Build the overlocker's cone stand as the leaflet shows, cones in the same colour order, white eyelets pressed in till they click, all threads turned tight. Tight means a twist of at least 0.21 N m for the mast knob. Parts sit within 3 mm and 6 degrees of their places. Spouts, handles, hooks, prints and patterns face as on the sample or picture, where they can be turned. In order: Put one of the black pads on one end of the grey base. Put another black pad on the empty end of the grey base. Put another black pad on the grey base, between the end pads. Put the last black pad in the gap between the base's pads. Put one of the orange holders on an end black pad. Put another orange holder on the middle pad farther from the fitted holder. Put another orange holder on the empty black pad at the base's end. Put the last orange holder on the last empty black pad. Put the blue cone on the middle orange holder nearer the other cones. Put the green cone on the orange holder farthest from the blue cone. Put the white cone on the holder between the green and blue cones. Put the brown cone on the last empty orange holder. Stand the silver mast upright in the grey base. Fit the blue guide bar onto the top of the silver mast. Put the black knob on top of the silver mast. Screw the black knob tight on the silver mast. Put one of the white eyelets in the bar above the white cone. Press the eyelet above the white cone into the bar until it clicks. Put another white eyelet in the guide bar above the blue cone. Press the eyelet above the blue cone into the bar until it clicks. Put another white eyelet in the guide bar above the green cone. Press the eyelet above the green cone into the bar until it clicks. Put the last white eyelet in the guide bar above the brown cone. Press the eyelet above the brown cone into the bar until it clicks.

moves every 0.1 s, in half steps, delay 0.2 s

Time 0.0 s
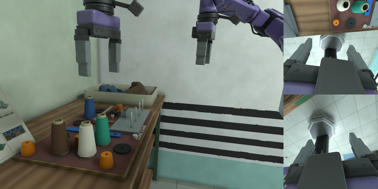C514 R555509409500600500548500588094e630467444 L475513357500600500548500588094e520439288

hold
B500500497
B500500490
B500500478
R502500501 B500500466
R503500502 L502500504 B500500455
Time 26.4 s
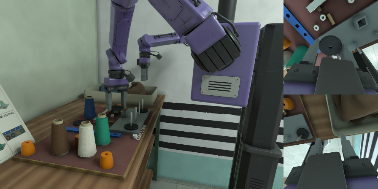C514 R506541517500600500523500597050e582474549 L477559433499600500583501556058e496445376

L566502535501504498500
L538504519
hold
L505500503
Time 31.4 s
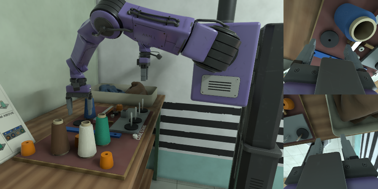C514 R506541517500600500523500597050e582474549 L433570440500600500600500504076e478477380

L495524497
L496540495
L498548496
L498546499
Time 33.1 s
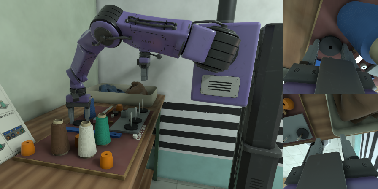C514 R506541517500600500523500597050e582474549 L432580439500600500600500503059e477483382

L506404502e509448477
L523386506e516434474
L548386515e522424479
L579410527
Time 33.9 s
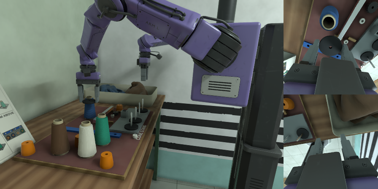C514 R506541517500600500523500597050e582474549 L445555444499600500600501503059e482465377

L634506544e528466533
L634508544e529470538
L632508542e534470546
L631506544e537472551
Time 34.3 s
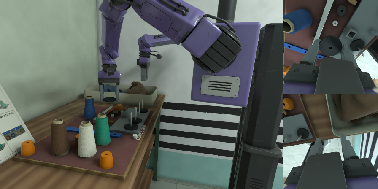C514 R506541517500600500523500597050e582474549 L467555451499600500600501503059e487458381

L629506543e539474555
L617506539e537480551
L594504530e531486542
L562502520e522492528
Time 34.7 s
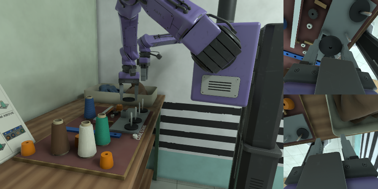C514 R506541517500600500523500597050e582474549 L489556458500600500600500503059e493452389

L532500510e510498514
hold
hold
hold
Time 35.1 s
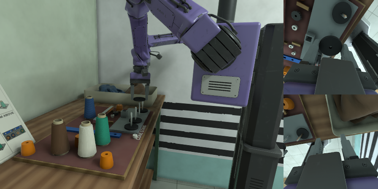C514 R506541517500600500523500597050e582474549 L499557462500600500600500503059e498450395

hold
L500510500
L500518500
L500526500
L500530500500498500500
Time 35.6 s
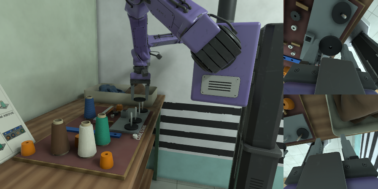C514 R506541517500600500523500597050e582474549 L499557462500600500600500503059e497451395

L500542500
L501558498
L500570500
L500576500
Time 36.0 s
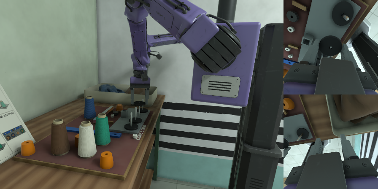C514 R506541517500600500523500597050e582474549 L499563462500600500600500504059e497453398

L500566500
L501550498
L500528500
L500512500
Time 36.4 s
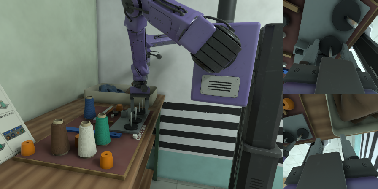C514 R506541517500600500523500597050e582474549 L499574462500600500600500504059e496459403

hold
hold
L500500500500500500510
hold
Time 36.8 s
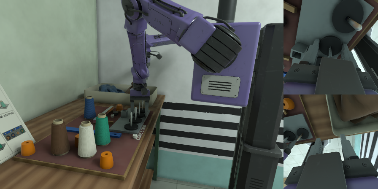C514 R506541517500600500523500597050e582474549 L499577462500600500600500504059e496460405

hold
hold
L500496500e495502494
L500478500
R498502499 L500454500
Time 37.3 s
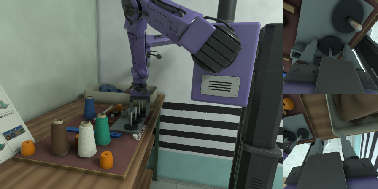C514 R506541517500600500523500597050e582474549 L499578462500600500600500504069e496460405

R488508489 L498416499500502500500
R474518474 L498388496500502500482
R453532456 L494370488500504500500e510440431
R434544441 L483370476e508444420
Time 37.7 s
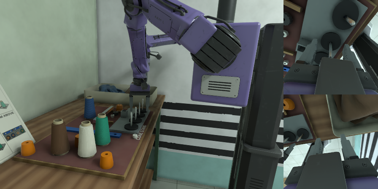C514 R505542517500600500523500597050e582474549 L499571462500600500600500504069e496457402

R421554429 L464388450498504499500e500456404
R415560422 L446412425498504499500e495468393
R414560421 L431446404498506499500e485484386
R414560421 L421472390
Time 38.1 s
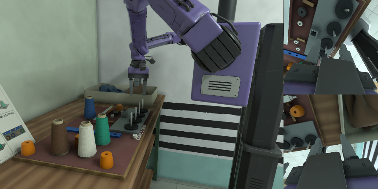C514 R494549507501600500523500597050e568473545 L496548457500600500600500501051e497447389

R415558422e404534439 L418492385498506499500
R420556426 L416500384
R434546438 L416502384498506499500
R451534455 L416502384e495526393
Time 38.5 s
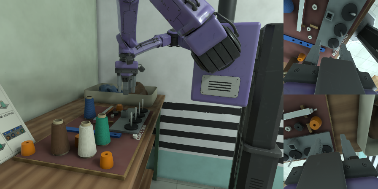C514 R480559494501600500523499597050e550476535 L483543440500600501600500498051e495446370

R471520475 L416502384499506502500e499532394
L417502382e503536399
L417504382499506502500e508538405
L416506384e510540414
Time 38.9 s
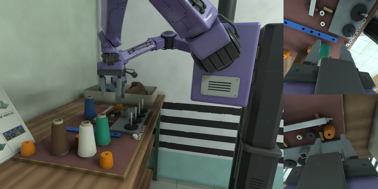C514 R472565487501600500523500597050e540481527 L469543421500600501600500495051e494450352

R500500500 L420524389498504499500e503546426
L424546397498504499500
L440580418497504500500
L459604441
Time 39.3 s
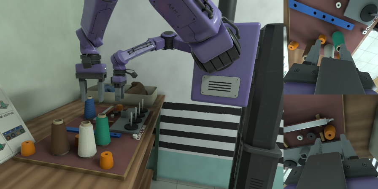C514 R472565487500600500523500597050e540481527 L455545402500600501600500493051e495456337

L479604468499502502500
L490584486499502502500e477536505
L497552493
hold
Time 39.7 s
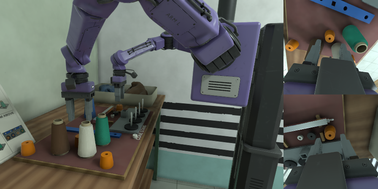C514 R472565487500600500523500597050e540481527 L448560393501600500600499491051e492464333

hold
L500502500
hold
hold
R500512497
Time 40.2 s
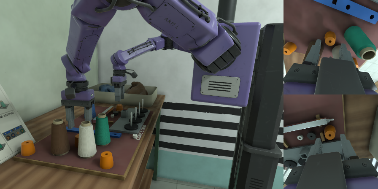C514 R472565487500600500523500597050e540481527 L448565393500600500600500491051e490467333

R500526497
R500544497
R500554497e493534500
R500550500e493534500
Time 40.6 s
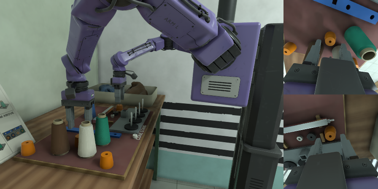C514 R472567486500600500523500597050e540482526 L448565393500600500600500491051e490467334

R500540500e494524498
R500526500e497512498
hold
hold
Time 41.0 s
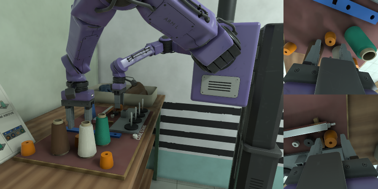C514 R472574486500600500523500597050e538487526 L448565393500600500600500491051e490467334

hold
R500500500500500500476
hold
hold
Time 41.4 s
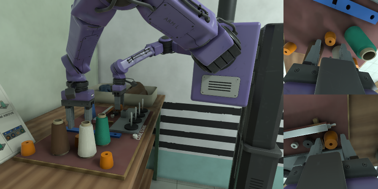C514 R472576486500600500523500597050e538488525 L448565393500600500600500491051e490467334

hold
R500496500
R503480500
R508458499
R535436493
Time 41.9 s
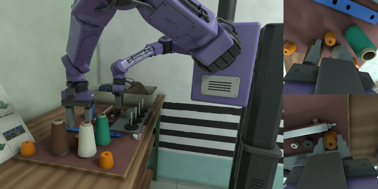C514 R472576486500600500523500597034e538488525 L448565393500600500600500491051e490467334

R565422488e544444534
R593420483500498500500e559436542
R607422481e566442545
R614430478e568442539
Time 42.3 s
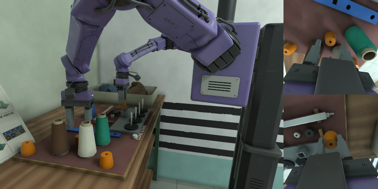C514 R478566485500600500523500597034e541481528 L448565393500600500600500491051e490467334

R612440477e564452534
R596460482
R574478486
R543494491
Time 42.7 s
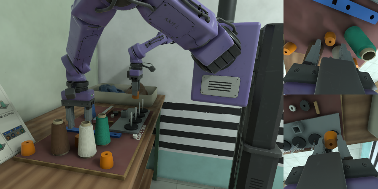C514 R496554481499600500522500598034e553472535 L448565393500600500600500491051e490467334

hold
R506500499 L500500500
hold
hold
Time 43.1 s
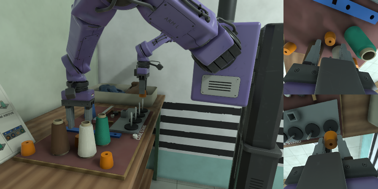C514 R503553480500600500522500598034e557469537 L448565393500600500600500491051e490467334

R502508501
R501518498
R501526498
R500530500
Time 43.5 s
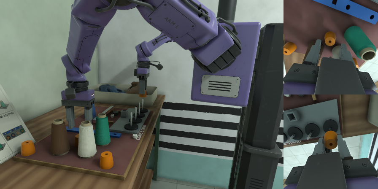C514 R503553480500600500522500598034e557469537 L448565393500600500600500491051e490467334

R500538500e489522502
R500550500e486528502
R500562500e482534502
R500568500e480536500
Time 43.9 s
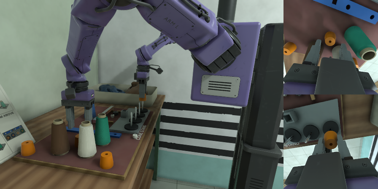C514 R503558480500600500522500598034e556471537 L448565393500600500600500491051e490467334

R500560500
R500544500
R500524500
hold
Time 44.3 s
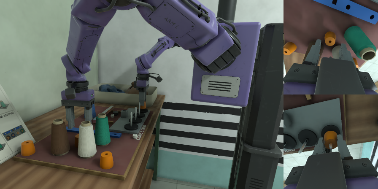C514 R503569480500600500522500598034e552476537 L448565393500600500600500491051e490467334

hold
hold
R502500501500500500510
hold
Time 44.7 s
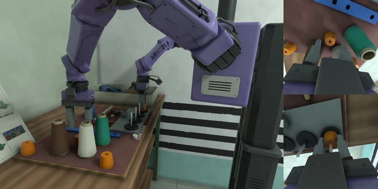C514 R503571480500600500522500598034e552478536 L448565393500600500600500491051e490467334

hold
R500500500
R500490500 L498506499
R500470500 L498518496
R500440507 L498534496
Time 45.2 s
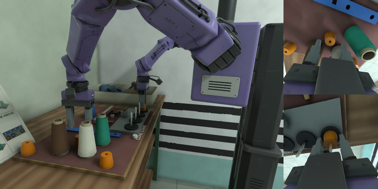C514 R504571480500600500522500598044e552478537 L448565393500600500600500491051e490467334

R500410517e540460513 L500548497
R502394538500500500506e560460523 L501552498
R505396565e574470533 L500546500
R505414592e585482539 L500532500
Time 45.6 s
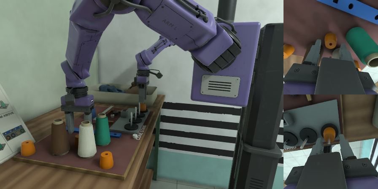C514 R503563481500600500522500598044e555473537 L447570392500600500600500491051e488469335

R506434612e587500543 L500518500
R508450623e587512540 L500508500500500500475
R507460628e582520536
R507468618 L500490503
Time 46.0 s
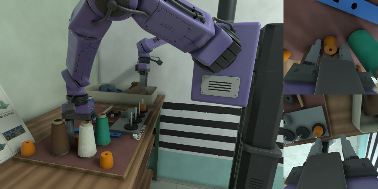C514 R504547496499600500522500598050e568470543 L448576392500600500600500491051e486471336

R506476595 L501468506
R504484564 L506450529
R503492534 L514438564500502500500
L524440598500506500500e490464559
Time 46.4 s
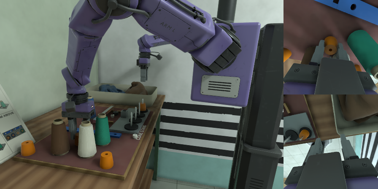C514 R505541514500600500522501598050e580473548 L448574393500600500600500491034e486471336

L532448621e484468577
L545458626500508500500e485472583
L561464622500508500500e491470582
L579468610503508500500
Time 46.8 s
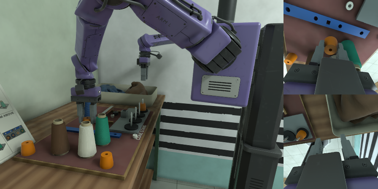C514 R506541517500600500522500598050e582473549 L451564408500600499599500488034e486465344

L598470597503508500500
L609472585501508498500
L618474576500508500500
L621476569500508500500e521464559
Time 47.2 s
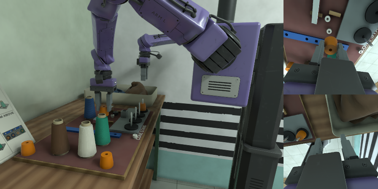C514 R506541517500600500522500598050e582473549 L462559425500600500599500484034e485459357

L623476565501506498500e523466558
R500500500 L611478557501506498500e521474554
L590482547
L558490532
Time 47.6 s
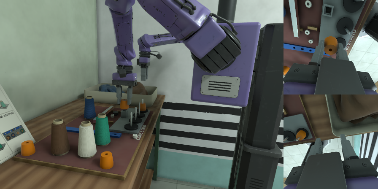C514 R506541517500600500522500598050e582473549 L485555438500600500598500479034e489452368

L532494518
L511498505
hold
hold
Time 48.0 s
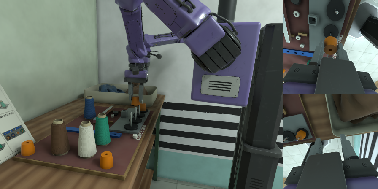C514 R506541517500600500522500598050e582473549 L495553443500600500598500478034e492449375

hold
L500508500
L500516500
L500524500
L500528500
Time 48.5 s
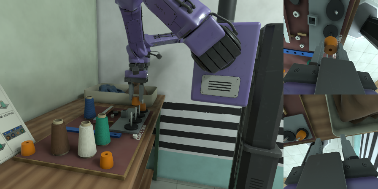C514 R506541517500600500522500598050e582473549 L495553443500600500598500478034e492449375

L500538500
L498550499
L500564500
L500568500e482532532
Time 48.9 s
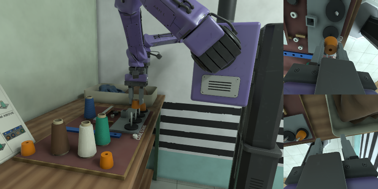C514 R506541517500600500522500598050e582473549 L495557443500600500598500478034e491451377

L500560500
L500544500
L500524500
hold
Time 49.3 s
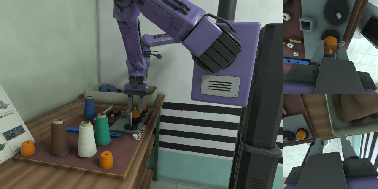C514 R506541517500600500522500598050e582473549 L495568443500600500598500478034e488456382

hold
hold
L500500500500502500510
hold
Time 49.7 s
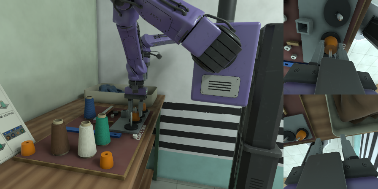C514 R506541517500600500522500598050e582473549 L495571443500600500598500478034e488457384

hold
hold
L500488497
L498470496
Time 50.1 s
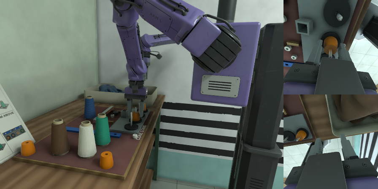C514 R506541517500600500522500598050e582473549 L495571443500600500597500477044e488457384

L495450477500496500500
L488440445500490500500
L479438409500484500507e518462388
L474444385500480500500e525466368
